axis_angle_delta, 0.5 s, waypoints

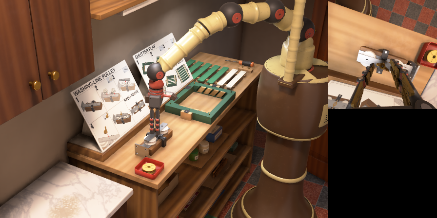R 338 723 94, 0 0 -100, -54 84 0, 52. Base. Camera -840 1986 1148, 58 -65 -49, -74 -67 1

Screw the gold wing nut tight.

position: 0.0 0.1 0.0; rotation: 0.00 0.00 1.00 62.9
base: 0.0 0.0 0.0
